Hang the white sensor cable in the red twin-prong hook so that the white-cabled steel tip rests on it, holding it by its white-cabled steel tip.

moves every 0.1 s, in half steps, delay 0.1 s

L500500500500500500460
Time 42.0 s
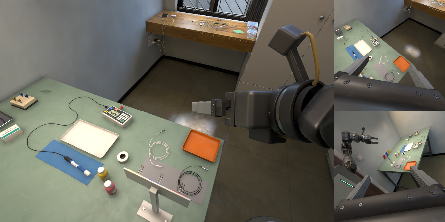C546 R654570360408522469477534591110e765594363 L527561308470565569595520522110e528524203

L488506509506498498460
L469518524514496493460
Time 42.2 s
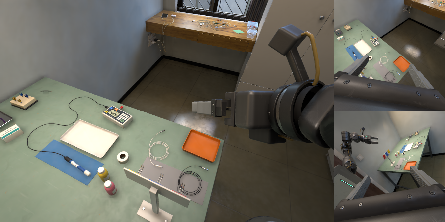C546 R655570360408522469477534591110e765594363 L526561310470564571595519523102e527525203

L446528539521494489500
L427536550525492484460e440624528
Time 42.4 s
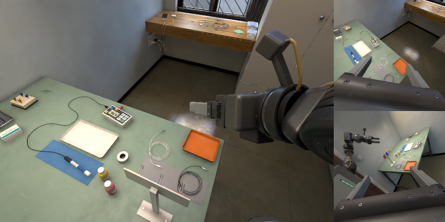C546 R655570360408522469477534591110e765594363 L522564313471561574596514526080e522534205

L417538559527490482460e449622525
L414536563527490482460e471588516
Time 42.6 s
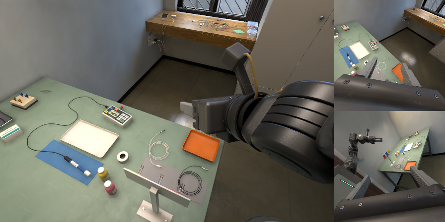C546 R654570360408522469477534591110e765594363 L513568319473555579595505530051e516547208

L412528561525488482470e485554511
L405524558523484483500
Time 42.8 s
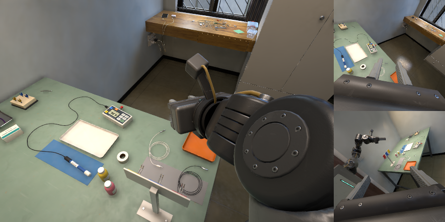C546 R654570360408522469477534591110e765594363 L504571325473550582594496533023e514553210

L403520556519482483500
L399518558515482485500
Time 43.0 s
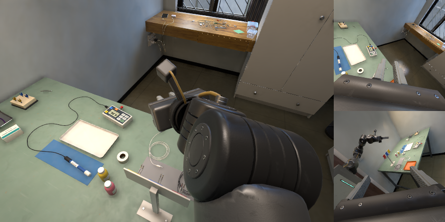C546 R655570360408522469478534591110e765594363 L494573331472546584592487538021e513557213

L395514558511478487500
L393508558507474490500
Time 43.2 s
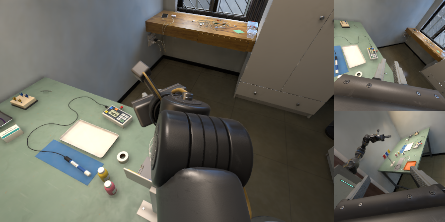C546 R654570360408522469478534591110e765594363 L484575337468544584588481544021e510563221

L397502556503468490500
L401502556498464492500
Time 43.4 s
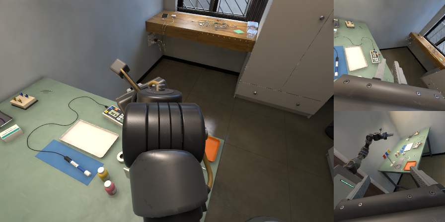C546 R654570360408522469478534591110e765594363 L473576343461545581582477552021e508572233

L411500555494462494500
L421500553490462495500
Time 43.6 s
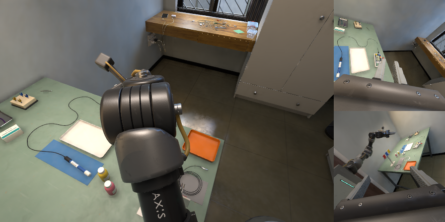C546 R654570360408522469478534591110e765594363 L463576349453548574574476563021e508575247

L437500546488460495500
L450502543486460497500
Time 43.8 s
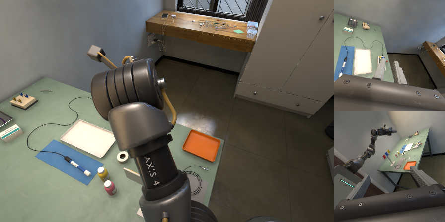C546 R654570360408522469478534591110e765594363 L456577354445552565565477573021e509574259

L466508540486460497500
L478514537486460497500
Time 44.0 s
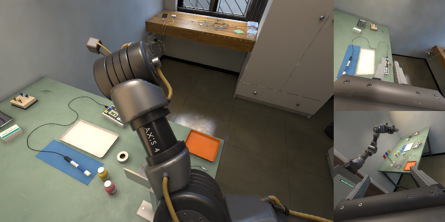C546 R654570360408522469478534591110e765594363 L452577358438556554554481582021e511572270

L492520535488460497500
L506526536488460497500
